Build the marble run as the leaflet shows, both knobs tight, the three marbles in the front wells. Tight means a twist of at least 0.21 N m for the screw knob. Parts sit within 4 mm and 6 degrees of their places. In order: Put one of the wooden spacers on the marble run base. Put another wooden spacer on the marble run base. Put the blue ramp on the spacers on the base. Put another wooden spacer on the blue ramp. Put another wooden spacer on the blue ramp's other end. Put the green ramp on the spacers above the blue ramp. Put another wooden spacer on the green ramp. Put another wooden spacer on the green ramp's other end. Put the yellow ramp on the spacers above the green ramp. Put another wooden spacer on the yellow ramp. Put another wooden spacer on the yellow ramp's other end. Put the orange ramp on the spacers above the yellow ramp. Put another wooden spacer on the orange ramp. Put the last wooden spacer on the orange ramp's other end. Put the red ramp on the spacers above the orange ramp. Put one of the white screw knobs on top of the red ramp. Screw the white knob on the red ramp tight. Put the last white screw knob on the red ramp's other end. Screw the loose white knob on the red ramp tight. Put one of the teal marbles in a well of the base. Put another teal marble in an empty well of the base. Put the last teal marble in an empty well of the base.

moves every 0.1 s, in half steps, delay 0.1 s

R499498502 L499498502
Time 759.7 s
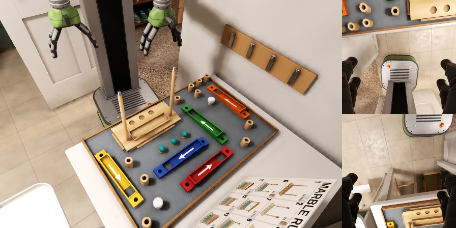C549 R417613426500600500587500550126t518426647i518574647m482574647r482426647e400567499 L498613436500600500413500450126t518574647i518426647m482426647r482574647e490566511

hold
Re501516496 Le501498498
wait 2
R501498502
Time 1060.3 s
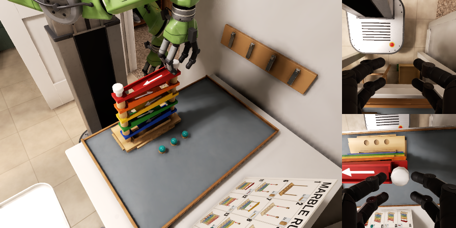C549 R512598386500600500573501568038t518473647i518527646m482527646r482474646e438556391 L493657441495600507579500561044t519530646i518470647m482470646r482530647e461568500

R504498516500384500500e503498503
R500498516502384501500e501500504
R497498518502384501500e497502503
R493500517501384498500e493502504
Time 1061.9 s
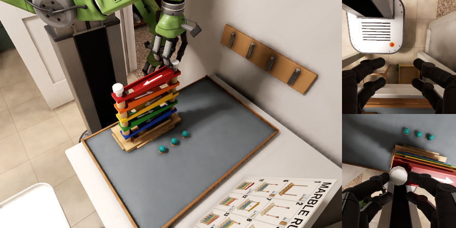C549 R506598392501600500442500419025t518479647i518520647m482517646r482483646e432560393 L493657441495600507579500561044t519530646i518470647m482470646r482530647e461568500

Rt500529486i500465479m500468480r500532480
R498500499t500534481i500459473m500464475r500535475
R498500499501510498500i500460474m500474482r500526482
R503500503501550498500t500535481i500457473m500472482r500528482
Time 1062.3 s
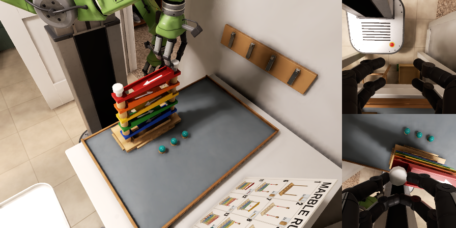C549 R505598392500600500443500418021t518481646i518518645m482505640r482495640e433560393 L493657441495600507579500561044t519530646i518470647m482470646r482530647e461568500

R509498507500594500500t500534482
R510498507500614500500
R513500504500618500500
R515500500500620500500
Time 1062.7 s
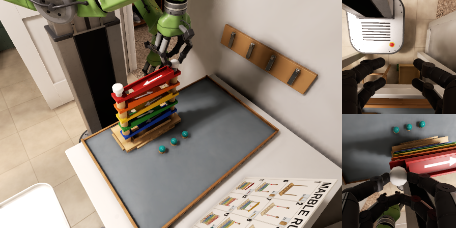C549 R507598393500600500408500461021t518481646i518518645m482505641r482496640e433556393 L493657441495600507579500561044t519530646i518470647m482470646r482530647e461568500

R516500496500620500500e513486499
R513500491500620500500e515494498
R511500489500620500500e511496497
R508500486500620500500e511496497
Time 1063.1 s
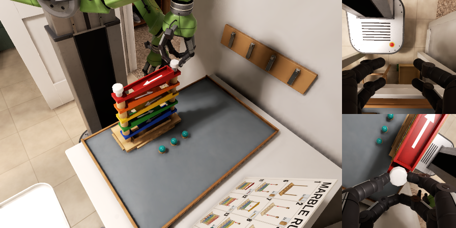C549 R511598393500600500411500546021t518481646i518518645m482505641r482496641e436553393 L493657442495600507579500561044t519530646i518470647m482470646r482530647e461568500

R507500483500620500500e507496496
R503500482500618500500e505498495
R497500481500618500500e502498494
R493500479500620500500e497500495
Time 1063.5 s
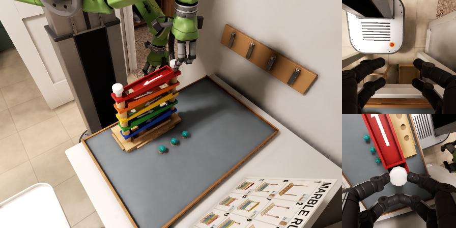C549 R514598390500600500479500598021t518481646i518518645m482505641r482496641e438552392 L493657441495600507579500561044t519530646i518470647m482470646r482530647e462568500

R491500481500620500500e495502495
R486500484500618500500e493504496
R483500485500618500500e490504497
R480500488499620502500e488504499
